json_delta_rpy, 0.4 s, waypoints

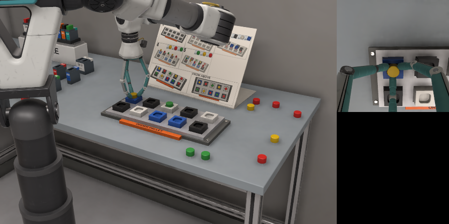R 467 -267 50, 0 0 -100, -93 -37 0, 21, tips 0 -15 199, 15 9 199, -16 9 199. Base. Camera -938 -256 675, 89 -9 -45, -11 -99 -2

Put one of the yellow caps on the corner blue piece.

{"arm": {"position": {"x": -1.1, "y": 0.0, "z": 0.7}, "rotation": {"roll": 0.0, "pitch": -0.1, "yaw": 0.0}, "thumb": {"thumb_x": 0.0, "thumb_y": -1.1, "thumb_z": 0.0}, "index": {"index_x": 1.0, "index_y": 0.1, "index_z": 0.0}, "middle": {"middle_x": -1.1, "middle_y": 0.0, "middle_z": 0.0}}, "base": {"forward": -0.1, "left": 0.0, "turn_left": 0.0}}
